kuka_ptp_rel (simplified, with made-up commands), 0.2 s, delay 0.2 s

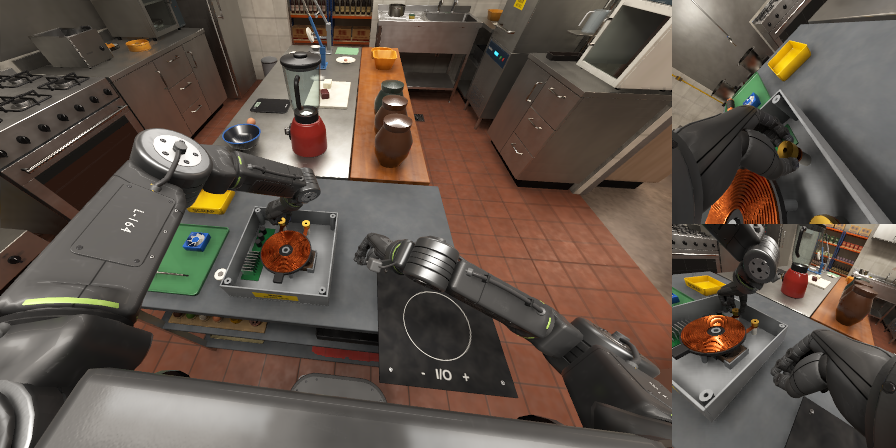R joints 33 40 -56 135 28 -74 74, 399 -23 152, -6 43 -90, 99 16 1, 0, tips 13 36 102, 20 42 105, 4 41 105, -8 35 51, -18 34 46. L joints 92 18 -132 71 83 -81 147, 567 228 61, 0 0 -100, -1 -100 0, 18, tips 12 -24 104, 21 -55 105, 5 -55 105, -9 -36 47, -18 -35 42. Torso joints 821. Base. Head 6 51. Camera 129 7 625, 62 6 -78, 10 -99 0

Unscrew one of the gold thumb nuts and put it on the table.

R: PTP_REL {A1 -0.02, A2 0.01, A3 0.00, A4 0.07, A5 -0.04, A6 -0.04, A7 0.03}
L: PTP_REL {A1 0.01, A2 0.06, A3 0.01, A4 0.12, A5 -0.06, A6 -0.01, A7 0.07}
L: GRIP(24.3)
L: SET_thumb({thumb_x 0.0, thumb_y 2.7, thumb_z 0.2})
L: SET_index({index_x 0.1, index_y -3.6, index_z 0.1})
L: SET_middle({middle_x 0.0, middle_y -2.8, middle_z -0.1})
